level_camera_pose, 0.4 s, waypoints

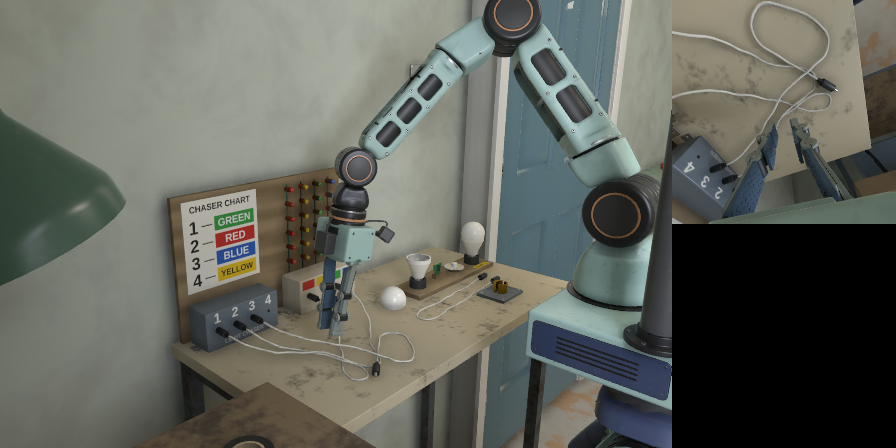R -12 448 942, -16 98 -10, 60 1 -80, 24. Base. Camera 523, 0 27 96, 100 1 0
R497612485484598490560501420024 B500500500

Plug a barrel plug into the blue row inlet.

R512612478494598482595500469024
